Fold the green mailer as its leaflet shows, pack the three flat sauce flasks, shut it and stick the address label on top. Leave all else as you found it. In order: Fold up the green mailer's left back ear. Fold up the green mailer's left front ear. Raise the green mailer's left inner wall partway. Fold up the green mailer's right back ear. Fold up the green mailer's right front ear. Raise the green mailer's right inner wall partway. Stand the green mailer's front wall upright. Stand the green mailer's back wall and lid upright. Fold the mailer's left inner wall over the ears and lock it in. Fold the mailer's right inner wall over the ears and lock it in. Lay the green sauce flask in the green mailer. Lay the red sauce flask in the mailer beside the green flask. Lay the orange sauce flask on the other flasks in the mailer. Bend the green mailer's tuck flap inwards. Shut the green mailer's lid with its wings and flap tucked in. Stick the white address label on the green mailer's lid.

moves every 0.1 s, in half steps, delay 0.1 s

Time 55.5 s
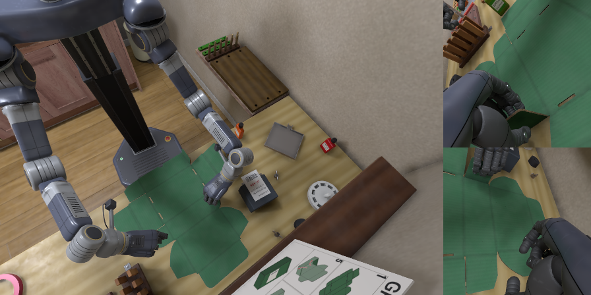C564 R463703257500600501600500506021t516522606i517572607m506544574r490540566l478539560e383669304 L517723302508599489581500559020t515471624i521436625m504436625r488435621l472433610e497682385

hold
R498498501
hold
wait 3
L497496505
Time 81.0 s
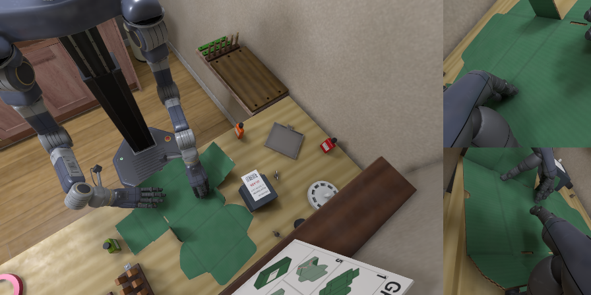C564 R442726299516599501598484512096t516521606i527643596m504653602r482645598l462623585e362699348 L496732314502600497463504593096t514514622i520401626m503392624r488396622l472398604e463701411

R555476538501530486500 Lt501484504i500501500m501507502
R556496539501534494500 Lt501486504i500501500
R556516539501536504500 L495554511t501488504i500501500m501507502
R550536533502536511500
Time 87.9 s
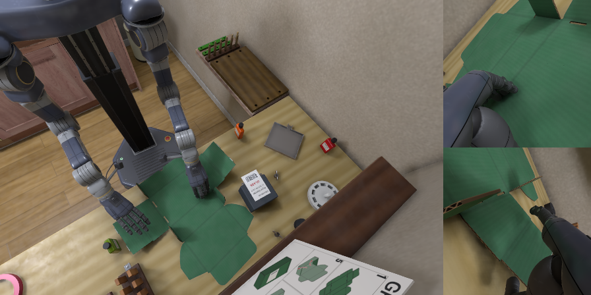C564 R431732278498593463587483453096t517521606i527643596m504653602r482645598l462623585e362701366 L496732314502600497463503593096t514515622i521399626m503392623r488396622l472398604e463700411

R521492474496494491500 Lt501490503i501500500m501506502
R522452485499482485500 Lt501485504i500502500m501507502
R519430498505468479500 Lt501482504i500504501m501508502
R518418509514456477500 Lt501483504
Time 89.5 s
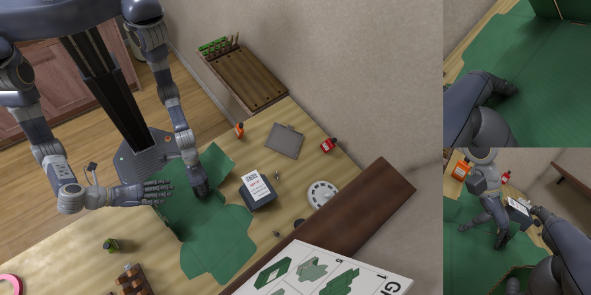C564 R456700296537593508591462519096t516521606i527643596m504653602r482645598l462623585e364693331 L496732314502600497463504593096t514515622i521400626m503392623r488396622l472398604e463701411

R504502499 Lt501481505
hold
Lt501484504i500502500m501507502
Lt501487504i500501500
R507502498 Lt501488503m501506502
L495552513t501485504i500501500m501507502
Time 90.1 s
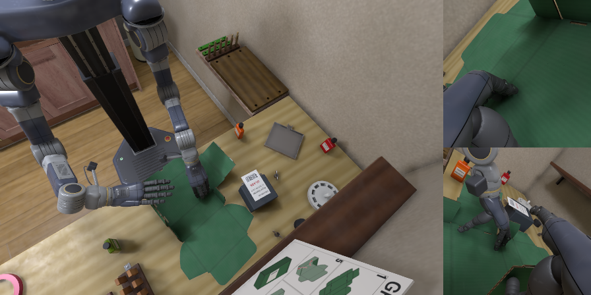C564 R456700296537593508591462519096t517521606i527643596m504653602r482645598l462623585e364693331 L496732314502600497463503593096t514515622i520401626m503392623r488396622l472398604e463701411

Lt501482505i500502501
R504504499 Li500503501m501508503
hold
R499504494 Lm501508502
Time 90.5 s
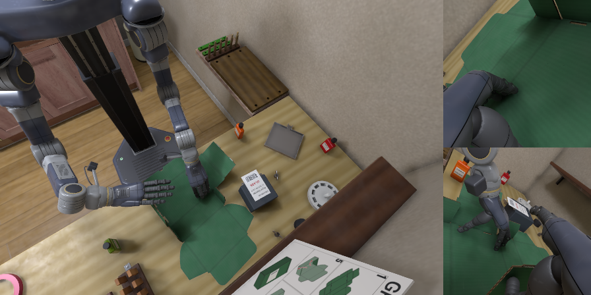C564 R456700296537593508591462519096t516521606i527643596m504653602r482645598l462623585e364693331 L496732314502600497463503593096t514513622i520399626m503391624r488396622l472398604e463701411

R482504481 Lt501486504i500502501m501508502
R460504463 Lt501488504m501507502
R438502444 Lt501489503i500501500
R429498435 Lt501489503
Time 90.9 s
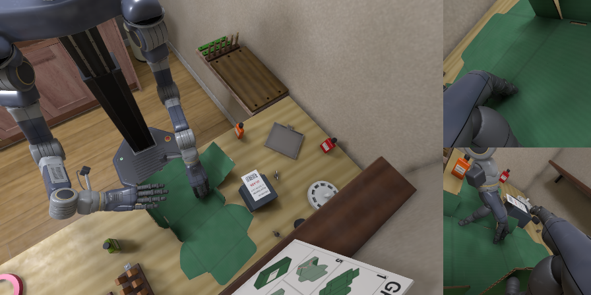C564 R447700289537593508591462519096t517521606i527643596m504653602r482645598l462623585e361693330 L496732314502600497463504593096t514514622i520400626m504392623r488396622l472398604e463701411

R440494444 Lt501491503i500499500
R460494459 Lt501492503m501505502
R482496479 Lt501493503i501498499
R499500494
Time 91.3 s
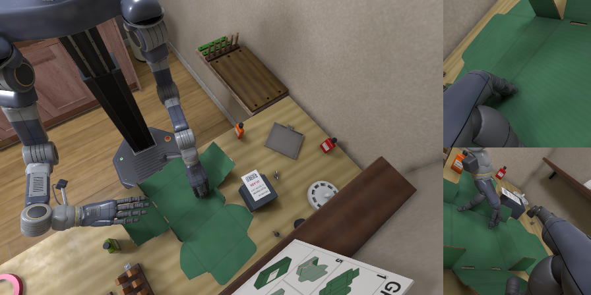C564 R437699280537592508591462519096t517521606i527643596m504653602r482645598l462623585e359691327 L496732314502600497463504593096t514514622i520399626m503392623r488396622l472398604e463701411

Lt501494503
Li500497499
Ri499500501
Rt502497506i498494508m500497504r501499501
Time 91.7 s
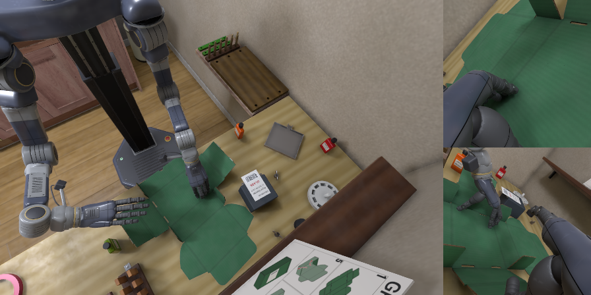C564 R437699280537593508591462519096t517521606i527643596m504653602r482645598l462623585e359691327 L496732314502600497463504593096t514515622i521400626m504392623r488396622l472398604e463701411

Rt502489514i496481518m500484514r502492508l501499502
Rt498477517i496472523m500470520r503482515l504494508
Rt495473511i496473518m500465518r504475517l508486514
Rt497479502i498482510m500470510r503473515l508485513
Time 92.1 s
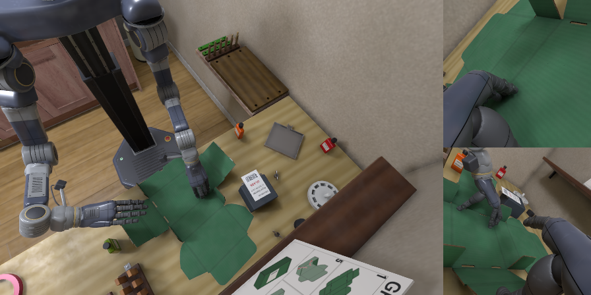C564 R437699280537593508591462519096t516499626i522617619m504625622r485628612l466617593e359691327 L496732314502600497463504593096t514515622i521400626m504392623r488396622l472398604e463701411

Rt502488497i499489505m500482503r502479509l506491508
Rt501494499m500491501r501488505l503495504
Rl502496502
Rl501497502 Lt501492503i500498500
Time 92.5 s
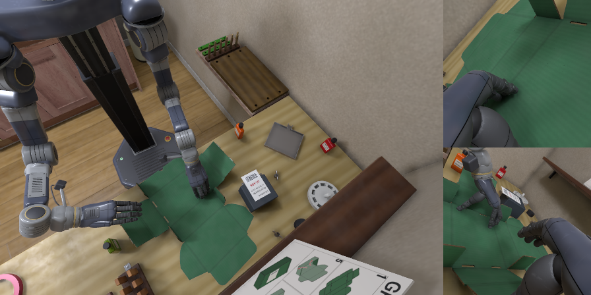C564 R437699280537593508591462519096t516488623i521606624m504606625r487607621l472606601e359691327 L496732314502600497463503593096t514515622i521400626m504392623r488396622l472398604e463701411

Lt501488504i500501500m500506502
R503502503498498500500t500506502i500489502m500494500r500494500l500496503 Lt501483505i500503501m500508503
R503504511492496500500t500511502i500483502m500488500r500488500l500491505
R504506528485492503500t500515501i500485501m499488500r500488500 Lt501487504i500502501m501507502
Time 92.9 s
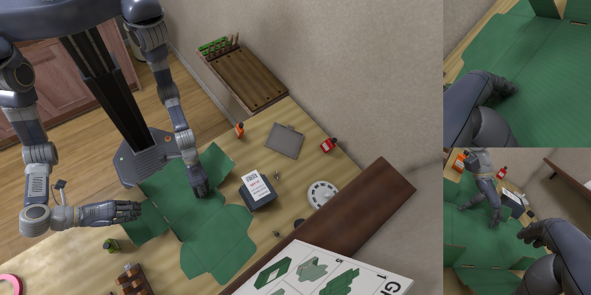C564 R437699281537593506590463521090t516493625i521596626m505600625r487601622l472601604e359692328 L495732314502600497463503593096t514514622i520399626m503392624r488396622l472398604e463701411

R503510548472486504500i500490500m499488500r500488500l500492504e489516536 Lt501489503i500501500m501506502
R501514562462480503500t499508499i500490499m500488500r500488500l501490503 Lt501490503
R499514570460476505500t499510500i500489500m500488500r500488500l501489502 Li501500500
R498514574460476505500t500513500i500489500m500488500r500488500l500489501 Lt501487504i501501500m501507502
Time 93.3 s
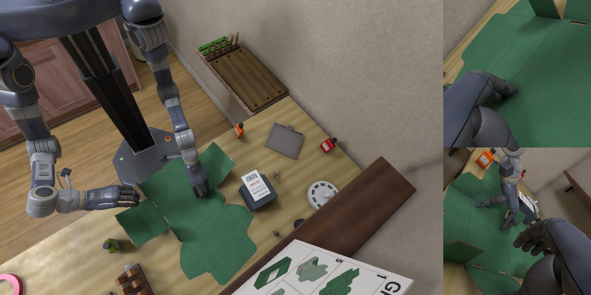C564 R436701294535593487587473542062t515507624i521582625m504585625r487585622l473588609e357696339 L496732314502600497463503593096t514515622i520400626m503392623r488396622l472398604e463700411

R498516574458476504500t500512500i500488500m500488500r500488500l500488500 Lt501482505i500503501m501508502
R499516572458478504500t500510500i500488500m500488500r500488500l500488500 Lt501481505i500504501
R500518566462478505500t500509500i500492500m500488500r500488500l500488500 Li500503501
R501522554468482505500t500510500i500494500m500495500r500495500l500495500 Lt501485504i500503500
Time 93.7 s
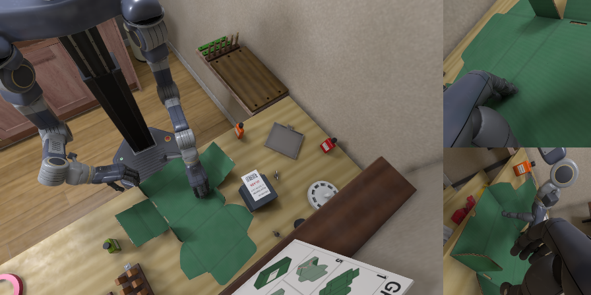C564 R435704309537586464578492561033t515520625i521568626m504570626r487570622l473573609e360701359 L496732314502600497463503593096t514513622i521399626m504391623r488396622l472398604e463700411

R505528530479488503500t500509500m500495500r500495500l500495500 Lt501488503i500502500m500507502
R510534509489494502500t501506498i500494499m500497499r500497500l500496500 Lt501490503i500501500
R512540495t500501500i500499500m500499500r500499500l500499500 Lt501489503
R513542491t500506498i500497499m500498499r500499500l500499500 Lt501483505i500503501m501508503
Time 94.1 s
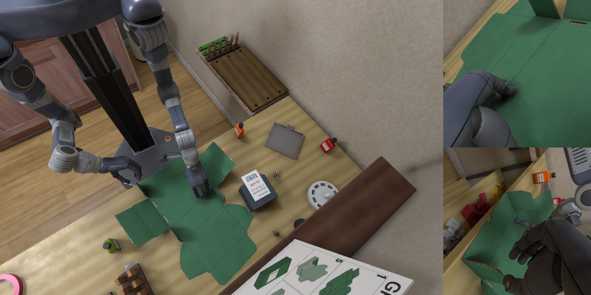C564 R436711312538582457575500566020t515529624i521563625m504565625r487566622l472568609e363700371 L496732314502600497463503593096t514515622i520400626m503392623r488396622l472398604e463700411

R513538489t501515496i499493498m500496499r500499500l500499500 Lt501481505
R512534486t500499500i500501500m501500500
R512528486t500495502m500501501 Lt501481505i500505501m501509502
R514522487 Lt501484504i500504501m501509502
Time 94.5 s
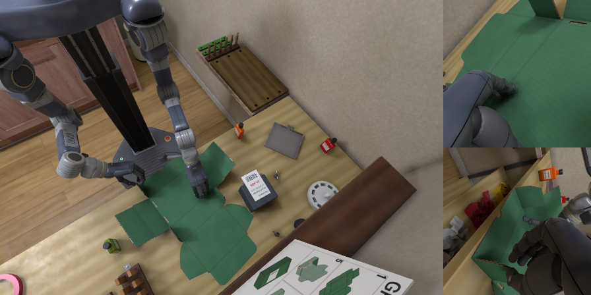C564 R438718310538582457575500566016t515532623i521562625m504564625r487565622l472567609e363700371 L496732314502600497463503593096t514513623i521399626m504391624r488396622l472398604e463700411

R513520489 Lt501486504i500503501m500508502
R513520489 Lt501489503i500501500
R513520489 L495552511t501491503m501506502
R511518488 Lt501492503i501500500
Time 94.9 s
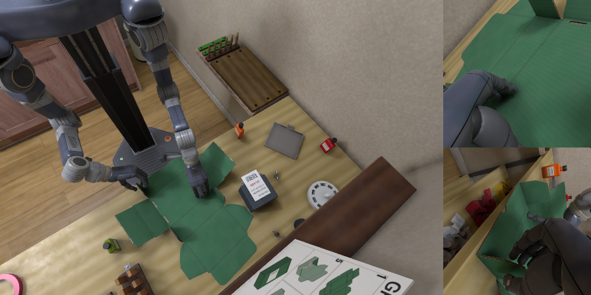C564 R440722308538582457575499566020t515529625i521564625m504565626r487565622l472567609e363701369 L496732314502600497463503593096t514514622i520400626m503392623r488396622l472398604e463700411

R508514492 Lt501488503i501500500m501507502
R507508496 Lt501483505i500502501m501508503
Lt501481505i500503501m500508502
R505502497 Li500504501
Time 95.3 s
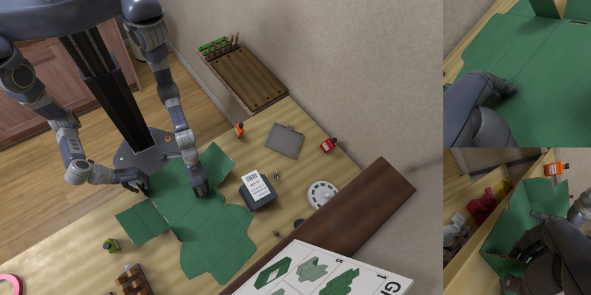C564 R441723307538582457575499566020t515529625i521564625m504565626r487565622l472567609e362701368 L496732314502600497463503593096t514514622i521399626m504392623r488396622l472398604e463700411

Lt501481505
Lt501483504i500504501
Rt500506500i500496501m500494500r500495500l500495500 Lt501487504i500502501m501507503
Lt502490503i500501500m501507502
Rt500506500i500495500m500494500r500494500l500495500
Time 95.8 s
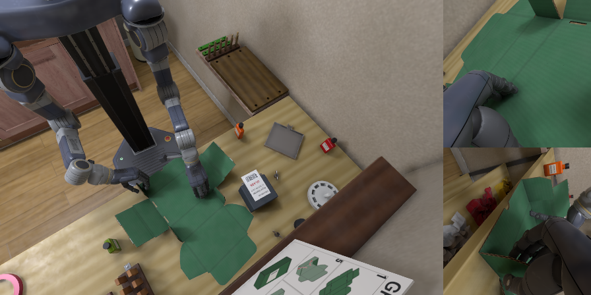C564 R441724307538582457575499566016t515531625i521562626m504562626r487562622l472564609e362701368 L496732314502600497463503593096t514514622i520399626m503391623r488396622l472398604e463700411

Rt500505500i500493500m500494500r500494500l500495500 Lt501485504i500502501m501508502
Rt500505500i500493500m500494500r500494500l500495500 Lt501481505i500503501
Rt500505500i500493500m500494500r500494500l500495500 Lt501481505
Rt500506499i500494499m500495499r500495500l500495500 Lm500508502
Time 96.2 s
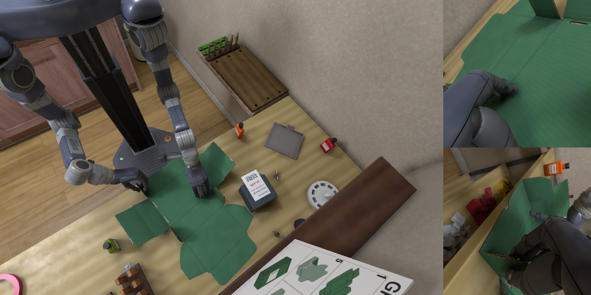C564 R441724307538582457575499566002t515538625i521555626m504555626r487555622l472558609e362701368 L496732314502600497463503593096t514514622i520400626m504392623r488396622l472398604e463700411

Rt500503499m500499499r500493500l501492500 Lt501485504i500503501
Rt501512495i499494497m500498498 Lt501488503i500502500m501507502
R505500495501500502500t502520492i499490496m500496498r501497498 Lt502490503i501501500
R508498492505500505500t503524490i499489495m501495497r501496498
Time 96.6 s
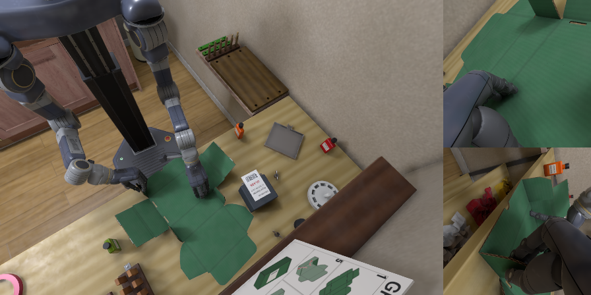C564 R441723307538582457575500566000t515538625i521552626m504552625r487550623l473550609e362701367 L496732314502600497463503593096t513514622i520400626m503392623r488396622l472398604e463700411

R513494491507500506500l500499500 Lt501484504i500502500m501508502
R515490487508500508500t502522491r501496498 Lt501482505i500503501
R519490482512500511500r501495498
R522488479514500512500
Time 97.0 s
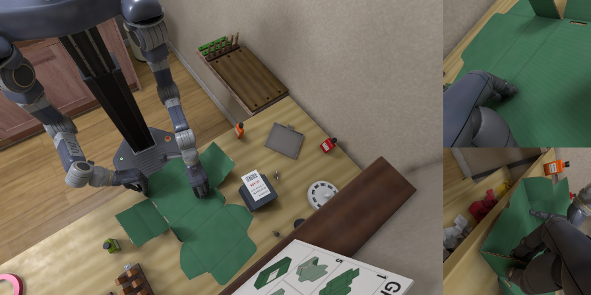C564 R442722306533586462575500567000t516539624i522551625m505552625r487551623l473549609e360700355 L496732314502600497463503593096t514514622i521400626m504392623r488396622l472398604e463700411

R525488473516500512500e494482406
R528490470516500512500e500476405 Lt502486504i500503501
R531494466515500514500 Lt502488503i500502500m501508502
R533498465515502514500 Lt502489503i500501500m501507502
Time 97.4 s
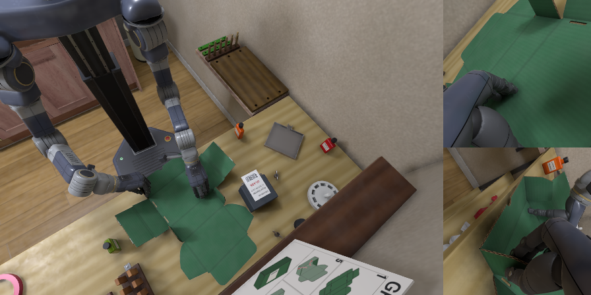C564 R446720302524593474574500567000t517539624i522551625m505552625r487552623l473549609e360695335 L495732314502600498463503593096t513513623i520399626m503391623r488396622l472398604e463701411

R534504463515502514500t500521491i498490496r501493497 Lt502490503
R533508465515502514500 Lt502487504i500502501m501508503
R531514464515502514500 Lt502481504i500504501m501509502
R530518468514500512500r502492496
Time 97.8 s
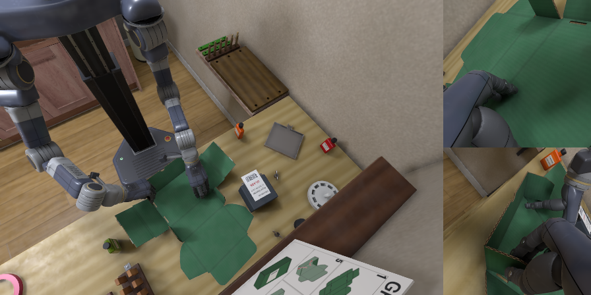C564 R450719297513598486575500567000t517539624i522551625m505552625r487552623l473549609e367688321 L495732314502600497463503593096t514513622i520399626m503391623r488396622l472398604e463701411

R527520472514500512500 Lt502484504i500504501
R525522473512502511500 Lt501489505i500502501m501508503
R522524477508502508500 Lt501492504i501501500m501507502
R519524482507500506500t498521492 Lt501493503
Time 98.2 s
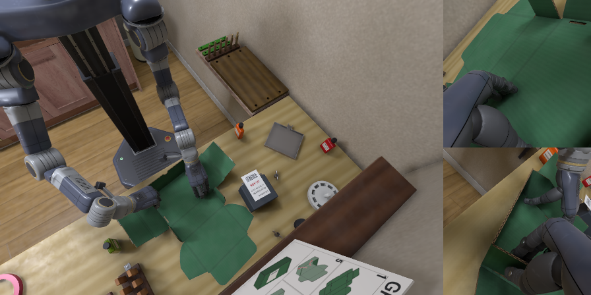C564 R454722293503600497575500567000t517539624i522551625m505552625r487551623l473549609e374682314 L495732314502600497463504593096t514512622i520399626m503391623r488396622l472398604e463701411

R515522487505500503500 Lt502494503i501499500
R510520492503502503500
Lt501489503i501500500
R505514497498500500500i498491496r502491495 Lt501484505i500503501m500508503
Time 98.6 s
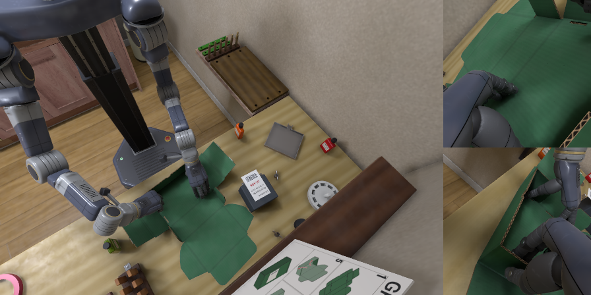C564 R456724291500600501575500566000t517539624i522551625m505552625r487551623l473549609e377680312 L496732314502600497463503593096t514514622i521399626m504392623r488396622l472398604e463701411

Lt501482505i500504501
Lt501481505i500504501
L495548511t502484504i500503501m501508502r500499500
L496536509t502488503i500501500m501507502
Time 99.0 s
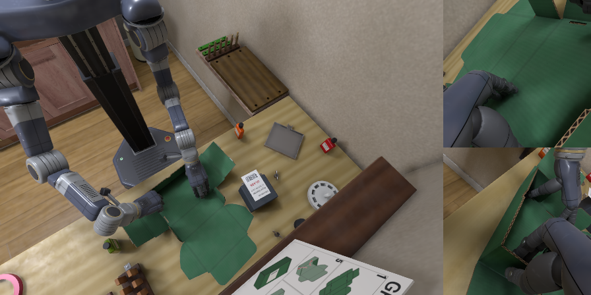C564 R456724291500600501575500567000t516539624i520551625m505552625r488551623l473549609e377680312 L495732314502600497463503593096t513512623i521399626m503391624r488396622l472398604e463701411

L496514507t502491503i500501500m501507502
L497484505501500502500t502492502
Rt498521491i500492497m500495498 L499452504500500500500t501495502i501500500m500507502
L500424500t501504499i501494498m500501500r500501500
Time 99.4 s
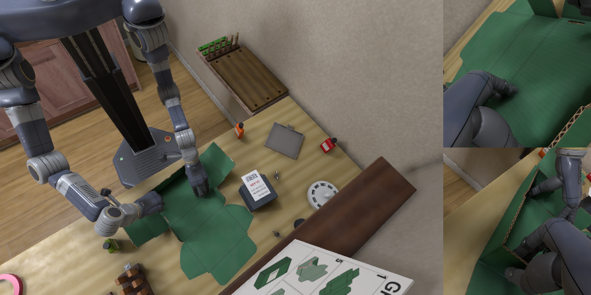C564 R456724290500600501574500567000t516539624i520551625m505552625r488551623l473549609e377680312 L495729315501600499463501593090t515505625i520403627m504396625r488395622l472398604e464701410

L494420499498498500500m500498500r500499500l500498499
L486438497498494500500t500505499r500499500
L488470499
R500510502 L494494501
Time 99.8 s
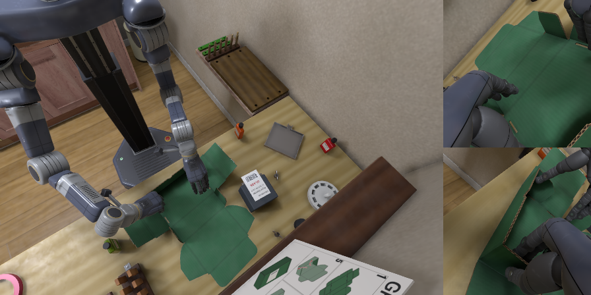C564 R456724290500600501575500567000t516539624i521552625m505552625r488551623l473549609e377680312 L493715314502600498460503592096t515510624i521401626m504395625r488394622l472397603e467700406

Lr500501500
R500500502500500500500 L500500502
hold
hold
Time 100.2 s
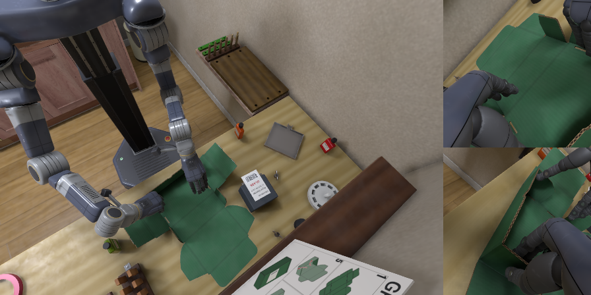C564 R456723290499600501574500567000t516539624i521552626m505552625r488549622l473549609e377679312 L493714314501600498460502592096t515511623i521401626m504395626r488395622l472396603e467700406

hold
hold
L494476499500498500500
L483456496500494500500
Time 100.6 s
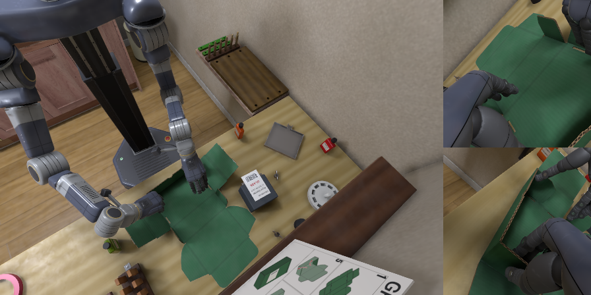C564 R457723290499600501574500567000t516539624i521552626m505551625r488549622l473549609e377679312 L493712314501600498460502591096t515511623i521401626m504395626r488395622l472396603e467700405

L452464492502484500500
Rt497520492r501494497 L419484493503472503500
L405494493503468503500
L409496492503470503500
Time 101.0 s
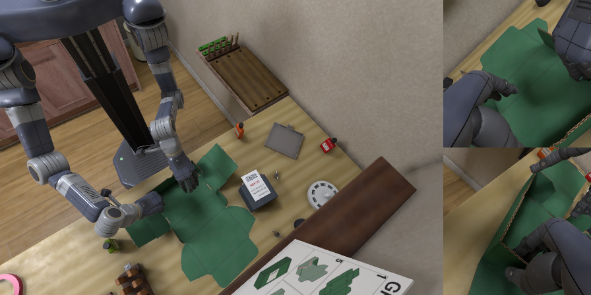C564 R456723290499600501574500567000t516539624i521552626m505551625r488549622l473549609e377679312 L478707313500600500444500583096t515511623i521401626m504395626r488395622l472396603e468699400

L430498493503476503500
L451500496503482503500
L475498500
hold
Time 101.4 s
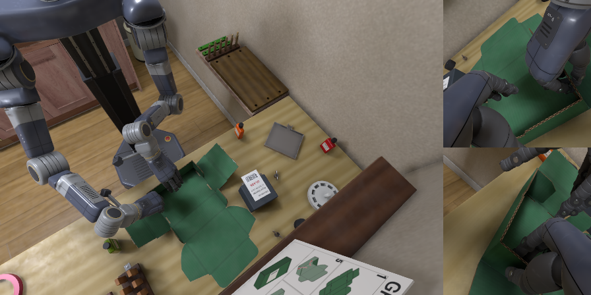C564 R456723290500600501575500567000t516539624i521552626m505551625r488549622l473549609e377679312 L466707311499600502433498574096t515511623i521401626m504395626r488395622l472396603e467697394

L500500502500500500500
hold
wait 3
L502500500
L502502500
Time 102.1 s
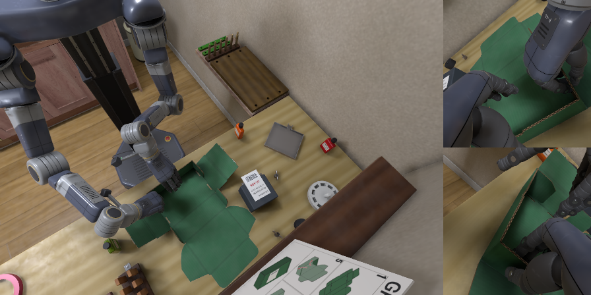C564 R456723290500600501575500567000t516539624i521552626m505551625r488549622l473549609e377679312 L466707311499600502433498574096t515511623i521401626m504395626r488395622l472396603e467697394

hold
hold
hold
Rt496520492i499491497m500495497 L504520501
L508542500500502500500
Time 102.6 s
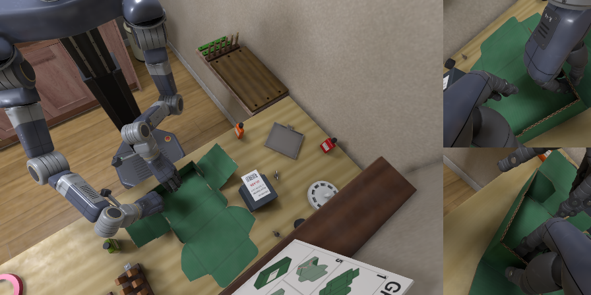C564 R456723290500600501575500567000t516539624i521552626m505551625r488549622l473549609e377679312 L467708311499600502433498575096t515511623i521401626m504395626r488395622l472396603e467698395

L511566498
L513580497500502500500
L514576495
L512562493
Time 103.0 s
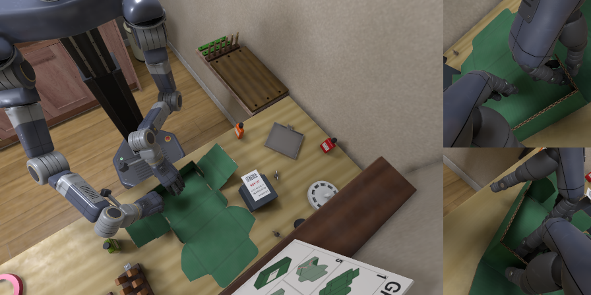C564 R456723290500600501575500567000t516539624i521552626m504551624r488549622l473549609e377679312 L469723311499600503435497576096t515511623i521401626m504395626r488395622l472396603e465699402

L510544494
L507526496
L502512499
hold
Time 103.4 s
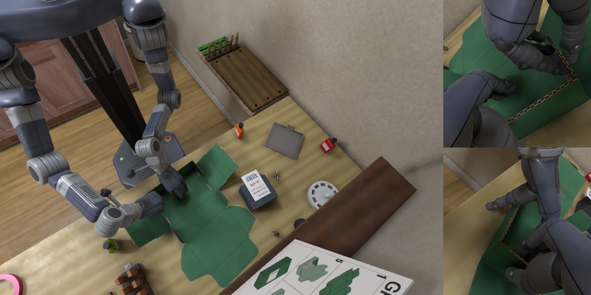C564 R456723290500600501575500567000t516539624i521552626m504551625r488549622l473549609e377679312 L471730309499600502435498576096t515511623i521401626m504395625r488395622l472396603e464700404

L500504502500500500500
hold
L502506500
L502512499
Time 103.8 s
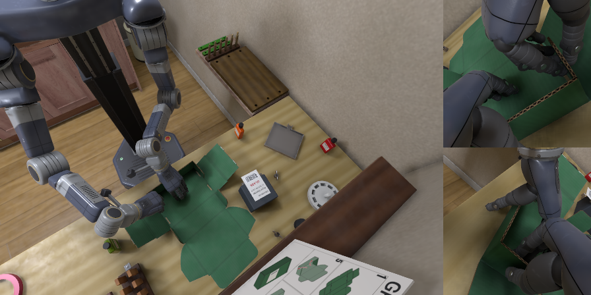C564 R457723290500600501575500567000t516539624i521552626m504551625r488549622l473549609e377679312 L471731309499600501435498576096t515511623i521401626m504395625r488395622l472396603e464700404

L502520499
L502524500
L501530502t501498501
L501536502
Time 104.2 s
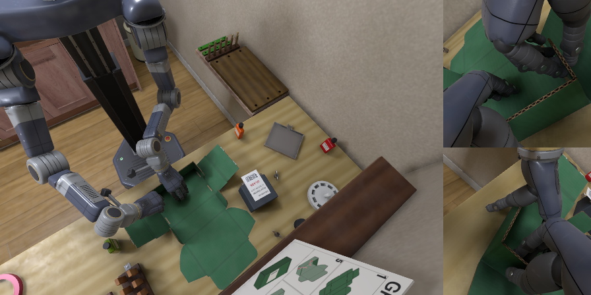C564 R457723290500600501575500567000t515539624i521552626m504551625r488549622l473549609e377679312 L471731308499600499435500576096t515512623i521401626m504396625r488395622l472396603e464700404

L501540504506500501500t501497501
L501542504
Lt500497501m501497501
L501544504
